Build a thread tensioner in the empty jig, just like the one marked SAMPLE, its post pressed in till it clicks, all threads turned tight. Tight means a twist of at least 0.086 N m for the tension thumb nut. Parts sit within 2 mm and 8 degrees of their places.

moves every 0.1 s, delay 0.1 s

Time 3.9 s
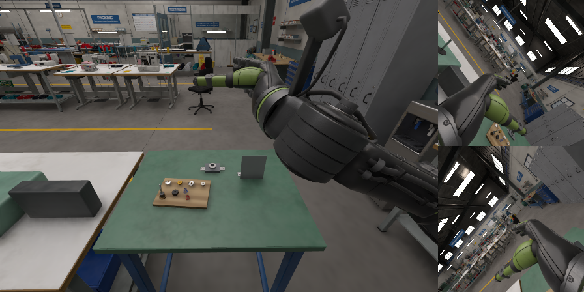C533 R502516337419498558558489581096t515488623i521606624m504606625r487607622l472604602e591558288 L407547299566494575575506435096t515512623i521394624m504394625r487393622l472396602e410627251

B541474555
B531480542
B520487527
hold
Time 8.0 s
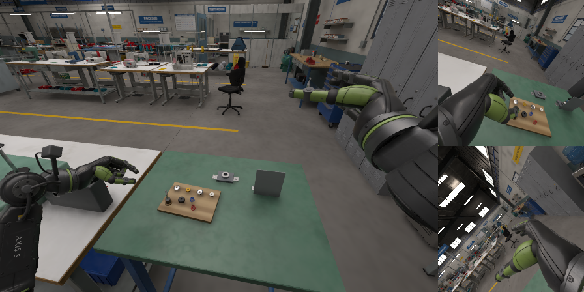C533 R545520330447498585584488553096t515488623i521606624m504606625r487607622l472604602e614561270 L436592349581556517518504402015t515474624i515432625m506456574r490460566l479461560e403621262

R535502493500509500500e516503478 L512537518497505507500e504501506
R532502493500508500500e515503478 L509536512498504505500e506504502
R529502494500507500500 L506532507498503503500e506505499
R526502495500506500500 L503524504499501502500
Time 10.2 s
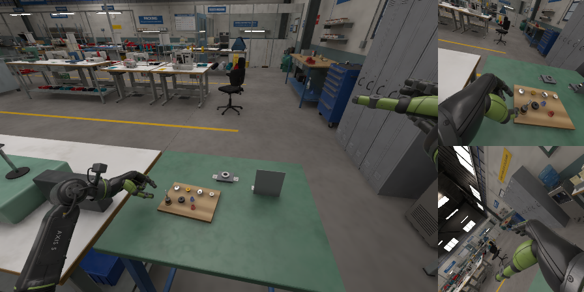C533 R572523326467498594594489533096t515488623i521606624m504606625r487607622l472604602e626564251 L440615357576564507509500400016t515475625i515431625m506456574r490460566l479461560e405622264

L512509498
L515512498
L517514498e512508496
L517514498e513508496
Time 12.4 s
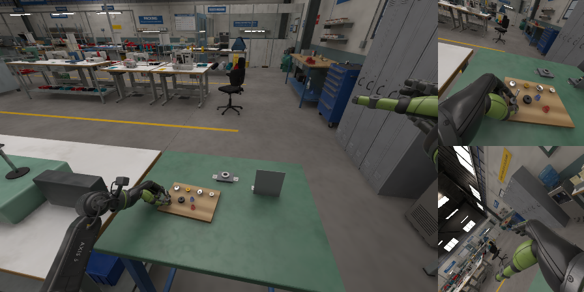C533 R572523326467498594594489533096t515488623i521606624m504606625r487607622l472604602e626564251 L452625356576564507509500400005t515467625i516439625m506456573r490460565l478461559e413628260

Lm500500497r500500497l501499498
L500499500i501510497m500500497l501500498
Lm500500497r500500497l500500498
Lm500500497r500500497l500500498
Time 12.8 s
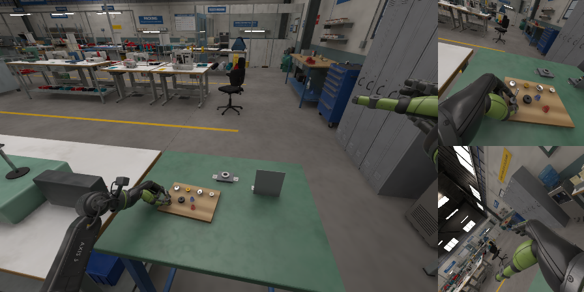C533 R572523326467498594594489533096t515488623i521606624m504606625r487607622l472604602e626564251 L452625357576564507509500400004t515467624i516439625m506456569r490460561l479460555e413628260

hold
Lm500500497r500499498l500499498
hold
Lm500500497r499499498l500499498
hold
L500497499
L499494499m500499499r500498499l500499499
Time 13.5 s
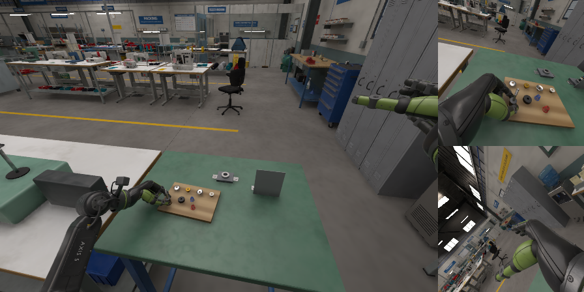C533 R572523326467498594594489533096t515488623i521606624m504606625r487607622l472604602e626564251 L452625357576564507509500400005t515467624i516439625m506456563r490459557l478459551e413628260

L501489500
L504485503
L511483508
R500499498 L521482516e509497526
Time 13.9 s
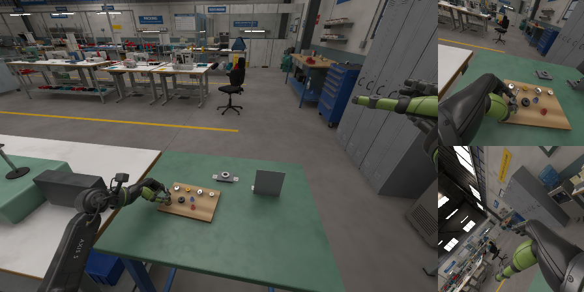C533 R572523326467499594594489533096t515488623i521606624m504606625r487607622l472604602e626564251 L453621357576564507509500400005t515467624i516439625m506455563r490457556l478458551e412627262

L531484523e516497533
L537490528e522496535
L539494530500500501500e525495533
L541497531e528494532
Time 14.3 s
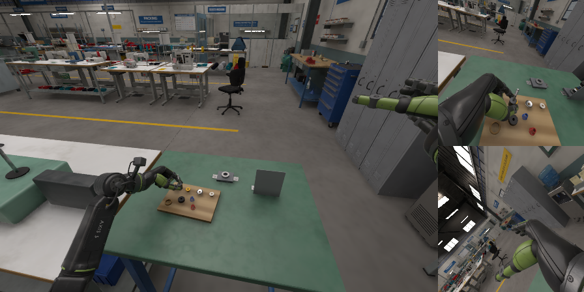C533 R572522326467499594594489533096t515488623i521606624m504606625r487607622l472604602e626563251 L464615367576564507509500400005t515467624i516439625m506455562r490457556l478458551e418625275

L540499530e529493529
L540500530e531491528
L539501530e531490526
L537501528e529489524
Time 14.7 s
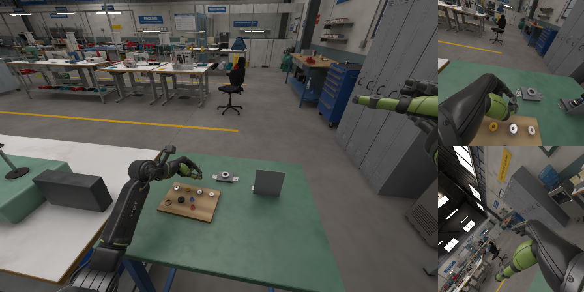C533 R572523326467498594594489533096t515488623i521606624m504606625r487607622l472604602e626563251 L481615380576565506509499400005t515467624i516439625m506455562r490457556l478458551e430622288

L531503523e525490518
L522505515
L514506508
L507505503
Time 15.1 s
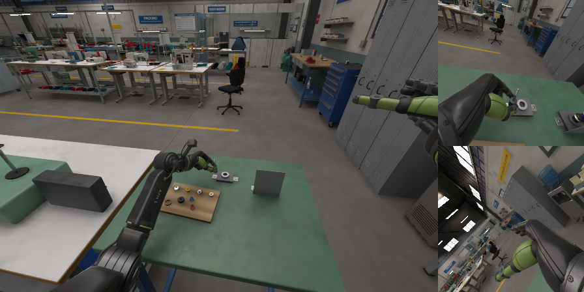C533 R572523326467498594594489533096t515488623i521606624m504606625r487607622l472604602e625563251 L495617391576565506509500400005t515467624i516439625m506455562r490457556l478458551e440618296

L503503500
hold
hold
hold
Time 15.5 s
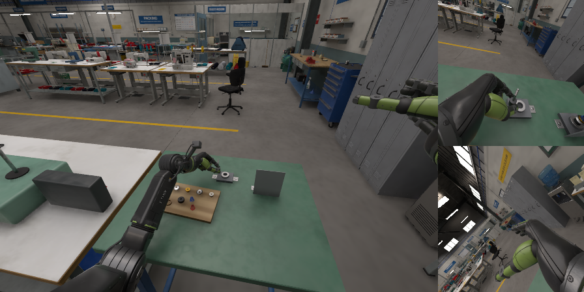C533 R571523326467498594594489533096t515488623i521606624m504606625r487607622l472604602e626563251 L497619392576565507509500400005t515467624i516439625m506455562r490457556l478458551e442618296

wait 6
L498499499
hold
Lt501490498
hold
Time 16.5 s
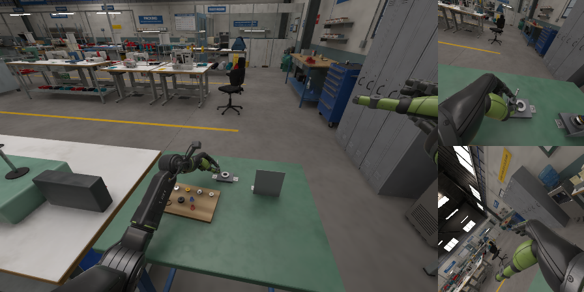C533 R571523326467498594594489533096t515488623i521606624m504606625r487607622l472604602e625563251 L497619392576564507509500400005t515467624i516439625m506455562r490457556l478458551e441618296

hold
hold
L499498500e490496503
Le477491506
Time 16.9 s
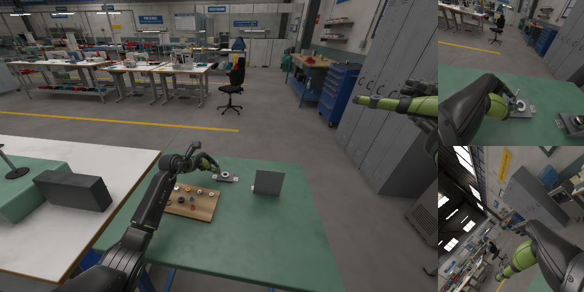C533 R571523326467498594594489533096t515488623i521606624m504606625r487607622l472604602e625563251 L497619392576564507509500400005t515467625i516439625m506455562r490457556l478458551e441618296

L498498500e470487508
Le470485508
L498499499e472483508
L498498500e474481508
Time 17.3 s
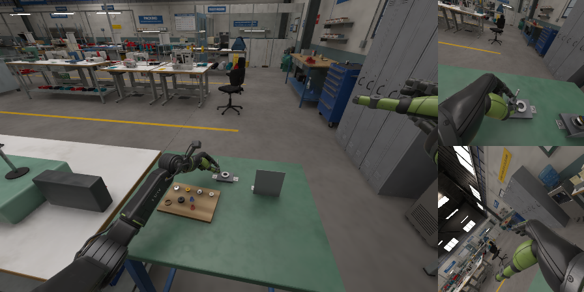C533 R571523326467498594594489533096t515488623i521606624m504606625r487607622l472604602e626563251 L497619392576565507509500400005t515467625i516439625m506455562r490457556l478458551e430613299

L498498500500499500500e476479509
Le478478509
L499498499e480477509
L499498499501500500500e483476509
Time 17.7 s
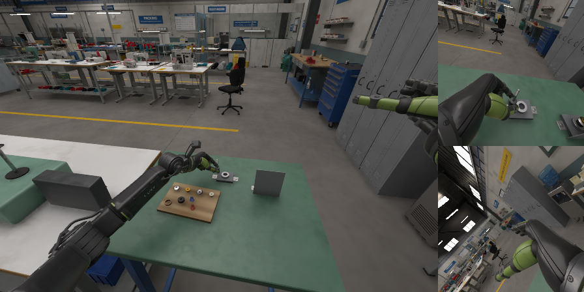C533 R571523326467498594594489533096t515488623i521606624m504606625r487607622l472604602e626563251 L497619392576565507509500400005t515467625i516439625m506455562r490457556l478458551e419604302

Le485476509
L499498500e488476509
L499498500e491476509
Le492475508
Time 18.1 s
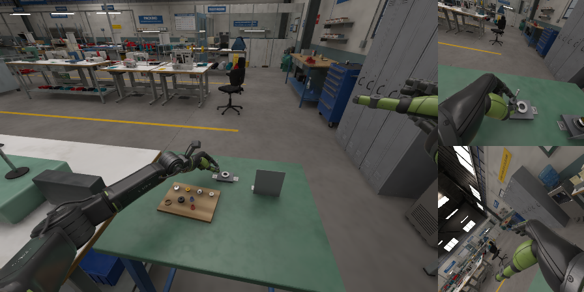C533 R571522326467499594594489533096t515488623i521606624m504606625r487607622l472604602e626563251 L497619392576564507509500400005t515467625i516439625m506455562r490457556l478458551e413594305

L499498499e494478507
Le497487504
hold
hold
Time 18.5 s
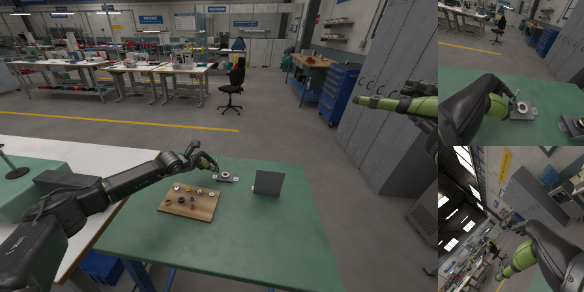C533 R571523326467498594594489533096t515488623i521606624m504606625r487607622l472604602e626563251 L497619392576564507509500400005t515467625i516439625m506455562r490457556l478458551e410586308

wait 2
L502499498
L504499498
L506499498
L506500498
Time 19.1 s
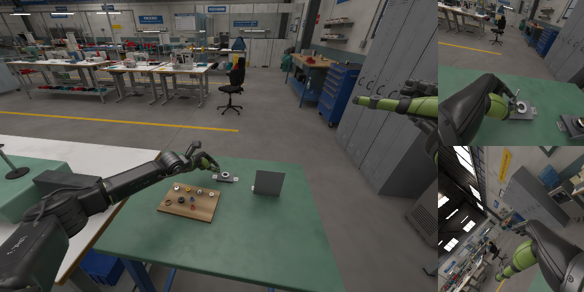C533 R571523326467498594594489533096t515488623i521606624m504606625r487607622l472604602e626563251 L498619392576564507509500400005t515467625i516439625m506455562r490457556l478458551e410586308

L505500498
L505500498
L505499498
L505500498
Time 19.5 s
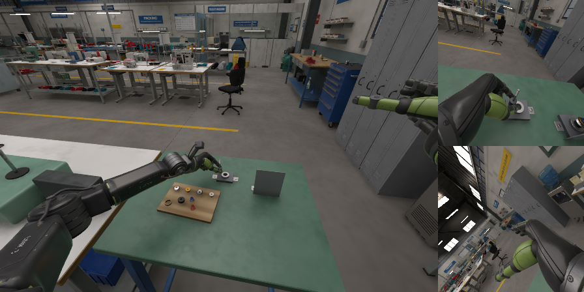C533 R571523326467498594594489533096t515488623i521606624m504606625r487607622l472604602e626563251 L500620391576564507509500400005t515467625i516439625m506455562r490457556l478458551e412587309

L505500498
L505500498
L505499498
L505499498
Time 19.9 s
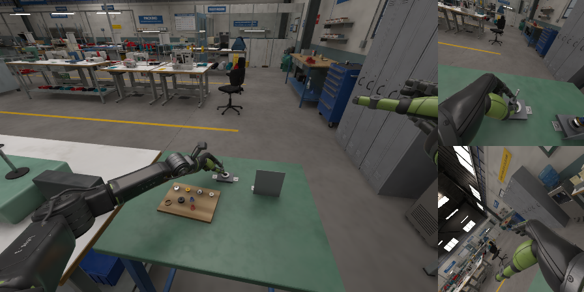C533 R571523326467498594594489533096t515488623i521606624m504606625r487607622l472604602e626563251 L502620391576564507509500400005t515467625i516439625m506455562r490457556l478458551e413588309

L505500498
L505500499
L504500499
L504501498
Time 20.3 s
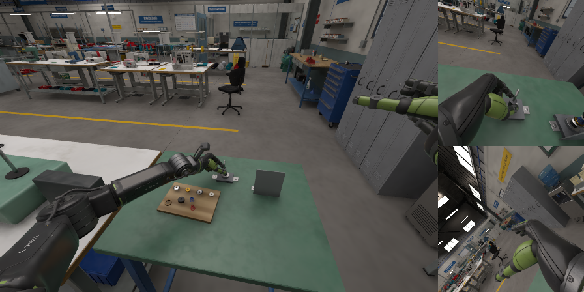C533 R571523326467498594594489533096t515488623i521606624m504606625r487607622l472604602e626563251 L505621391576564507509500400005t515467625i516439625m506455562r490457556l478458551e415588310

L502503498
L501504499
L500504499
L499504499
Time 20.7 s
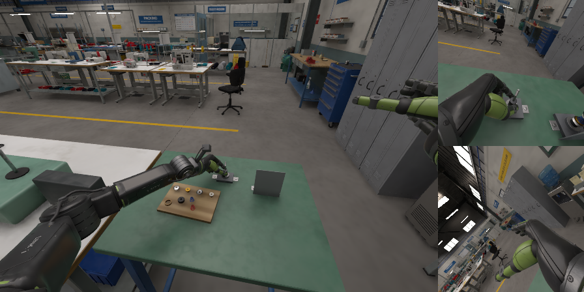C533 R571523326467498594594489533096t515488623i521606624m504606625r487607622l472604602e626563251 L506622391576564507509500400005t515467625i516439625m506455562r490457556l478458551e416589310

L499503499
L499503498
hold
hold
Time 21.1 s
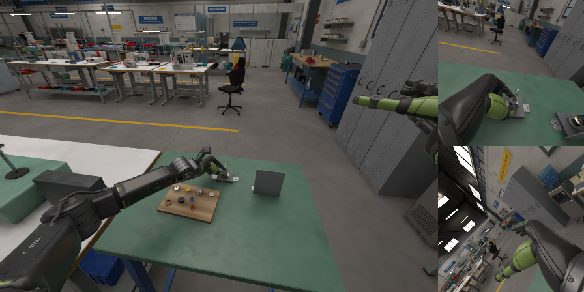C533 R571523326467498594594489533096t515488623i521606624m504606625r487607622l472604602e626563251 L505624391576564507509500400005t515466625i516439625m506455562r490457556l478458551e416590309

hold
Lt501494498i501507498
L500499499t500499500i500501500
Lt500502500i500498500
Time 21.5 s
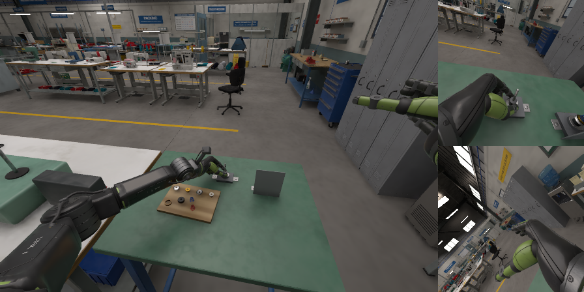C533 R571523326467498594594489533096t515488623i521606624m504606625r487607622l472604602e626563251 L505624391576564507509500400005t515467625i516438626m506455562r490457556l478458551e416590309

Lt500504500i500496500
Lt500504500
Lt500504500m500500501
Lt500502500i499500500m500501505r500502504l500502504
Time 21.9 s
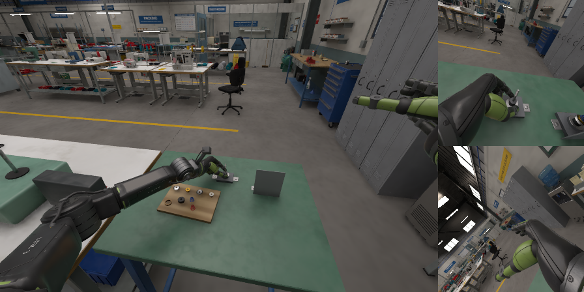C533 R571523326467498594594489533096t515488623i521606624m504606625r487607622l472604602e626563251 L506624391576564507509500400011t515471625i516434626m506455563r490457556l478458551e416590309

Lm500502507r500501504l500501503
L499497499i500501500m500500505r500502507l501502506
L499494499m500500504l501500503
L500491499m500499504r500500504l500500503
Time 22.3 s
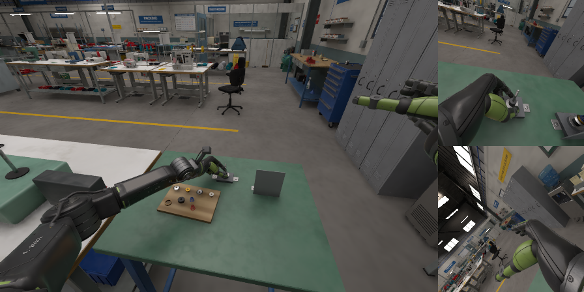C533 R571523326467498594594489533096t515488623i521606624m504606625r487607622l472604602e626563251 L505624391576564507509500400012t515472625i515434626m507456569r490459562l478460556e416590309

L500491499m500500502r500500502l500500502
L500493499m500500502r500500502
Lm500500502
Lr500500501l500500501
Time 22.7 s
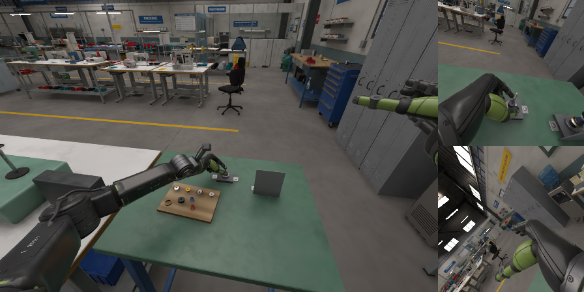C533 R571523326467498594594489533096t515488623i521606624m504606625r487607622l472604602e626563251 L506621391576564507509500400012t515472625i515435626m507456572r490460565l478460558e415589310

Lm500500502
hold
Lt500494500i500506500l501501501
hold
Lt500494500i500507500
Lt500494500i501507500
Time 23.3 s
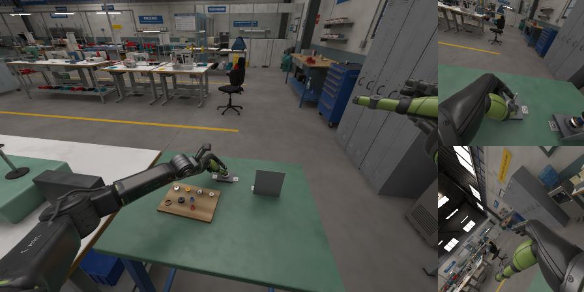C533 R571523326467498594594489533096t515488623i521606624m504606625r487607622l472604602e626563251 L506621391576564507509500400005t515468625i515439626m507456574r490460566l479461560e416589310

Lt500495500i501507500
Lt500494499i501507499
L499500499i500503499
L499502499t500495498i501507498m500500499l500500499
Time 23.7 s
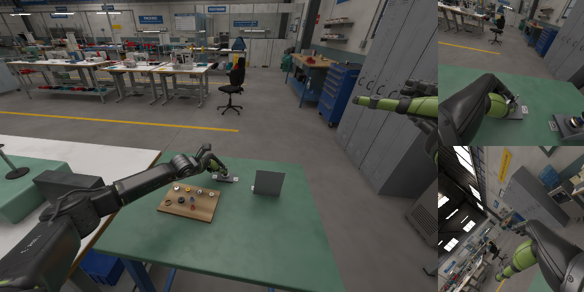C533 R571523326467498594594489533096t515488623i521606624m504606625r487607622l472604602e626563251 L506621391576564507509500400000t515463625i516445626m507456574r490460566l479461560e416589310

L499504498t501491497i502511496m500500497r500500498l500500498
L500505498t501488496i503515495r500500497l501500497
L500507498m500500497r500500497
L499509498i502513495m500500497r500500497l501499497
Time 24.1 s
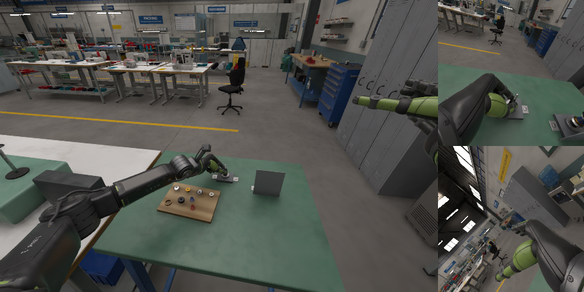C533 R571523326467498594594489533096t515488623i521606624m504606625r487607622l472604602e626563251 L506622391577564507509500400000t516461624i517446626m507456572r490460564l479461558e416589310

L499510499m500500497r500500497
L499512499m500500497r500500497l500500498
L499513498m500500497r500500497l500500498
L499513498
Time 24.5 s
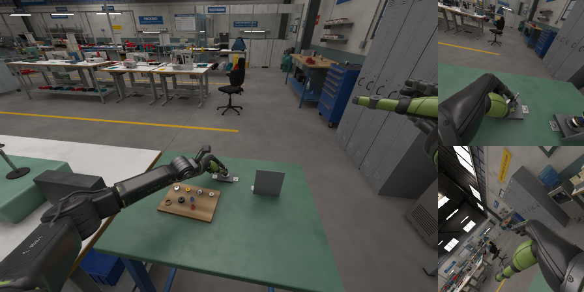C533 R572523326467498594594489533096t515488623i521606624m504606625r487607622l472604602e626564251 L506622392577563507509501400000t517461624i518447626m507456568r490460561l479460555e416590310

Lt498489496m500500497r500499497l500499498
hold
hold
L499508498m500499498r499499499l500499499
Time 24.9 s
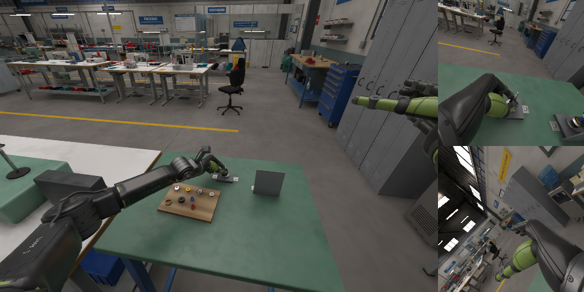C533 R572523326467498594594489533096t515488623i521606624m504606625r487607622l472604602e626564252 L506623392577563507509501400000t518461624i518447626m507456565r490459557l479460552e416590310

L499505498
L499502498
L499498498t499490496r500498499
L499495498
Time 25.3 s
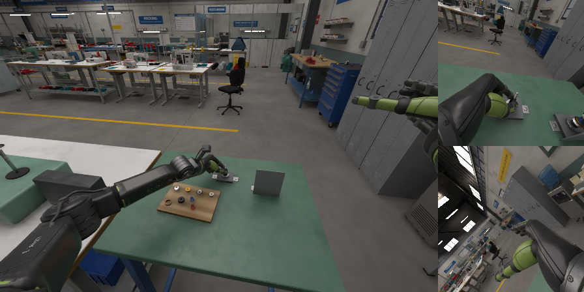C533 R572523326467499594594489533096t515488623i521606624m504606625r487607622l472604602e626564251 L506622391577564507509500400000t517460624i518446626m507455563r490458557l478459551e416590310

L499493498
L499493498
L499493498
hold
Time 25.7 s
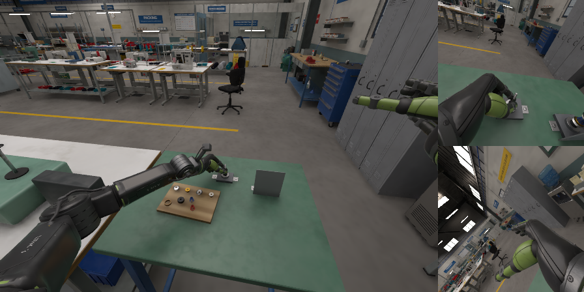C533 R571523325467499594594489533096t515488623i521606624m504606625r487607622l472604602e625563250 L506622390576565506509499400000t515460624i517446626m507455563r490457556l478459551e416589309

Lt503490497
hold
Lt503496499i500504498
Lt501513503i498484503m500501503r500501501
Lt500530504i498467502m500501506r500500503l500500501
Lt499543501i499456499m500501508r500503506l501502505
Lt500535497i500468496m500500505r500502505l500501504
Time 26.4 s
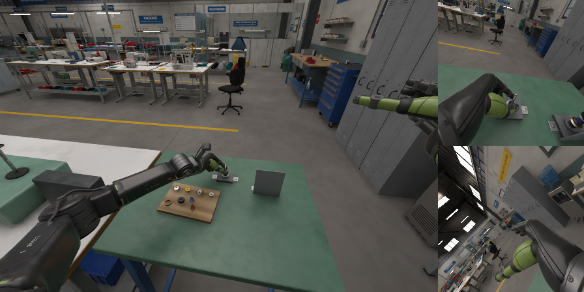C533 R571523325467498594594489533096t515488623i521606624m504606625r487607622l472604602e626563250 L505620390576564507509500400015t516473627i516430629m507456566r490457557l478459552e415589310

Lt500524495i500480495m499500506r500501503l500502506
Lr500500502l500501504
Lt499506498r500500502
Lr500500502
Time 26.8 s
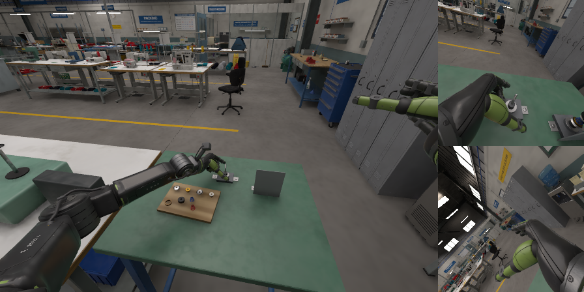C533 R572523326467499594594489533096t515488623i521606624m504606625r487607622l472604602e626563251 L506621391576564507509500400067t516510624i515399625m506457574r490459562l478461558e415589310

Lr500500502
Lr500500502
hold
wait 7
L497493499t500487502i500507501
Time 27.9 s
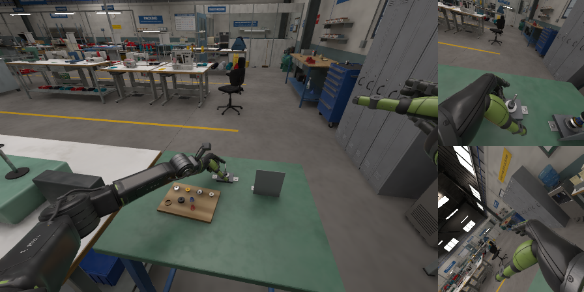C533 R571523326467498594594489533096t515488623i521606624m504606625r487607622l472604602e626563251 L506620391576564507509500400070t515512623i515398625m506456575r490459566l478461559e415589310

L493487498t500484500i499512500
L486477497500500501500t500484497i500509500
L479470496500500503500t500489491i500504498
L472474493500500509500t501488484i500508488
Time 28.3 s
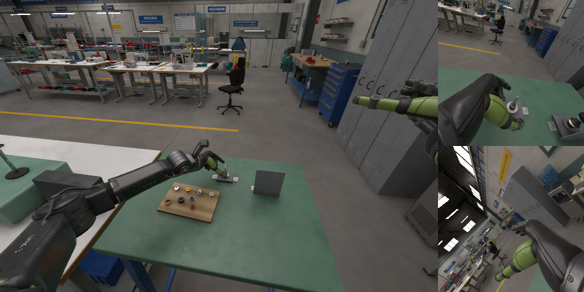C533 R571523326467498594594489533096t515488623i521606624m504606625r487607622l472604602e626563251 L503616390576565507509500400048t515496623i515410626m506456575r490459566l478461559e412586309

L468484488499500514500t501490486i501511483
L467492486499500517500t501490491i501510484
L468497486499500518500t500497497i501508492
L468502486498500519500t500497499i500503498
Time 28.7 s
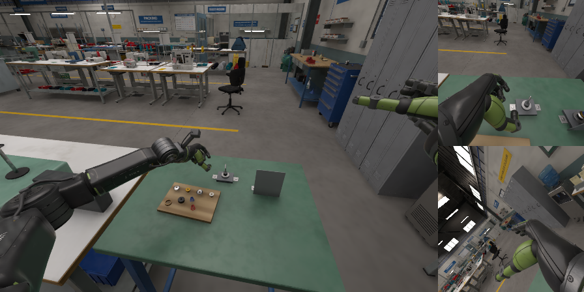C533 R571523326466498594594489533096t515488623i521606624m504606625r487607622l472604602e626563251 L489609386563577507510501400029t516483607i516422610m506456575r490459566l478461559e404578307

L468504486498499519500t499500500
L468506486499500519500t500497499i500502499m500500498r500500499
L468508486499500519500t500499500i500502500m501500500r500500501
L468509486498500519500i500503500m500500499r500501500
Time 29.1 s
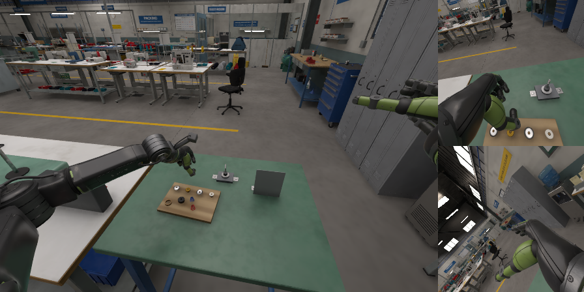C533 R572523326467498594594489533096t515488623i521606624m504606625r487607622l472604602e626564251 L475611381539592506510502401024t516480606i516426607m506456574r490459565l478461559e398573304

L468510487498499518500i500500501m500500501r500500501
L469512487499500518500t500499500i500502500m500500499r500500499
L472512488499500517500t501500500i500499500m500500501r500500501
L480512490499500512500
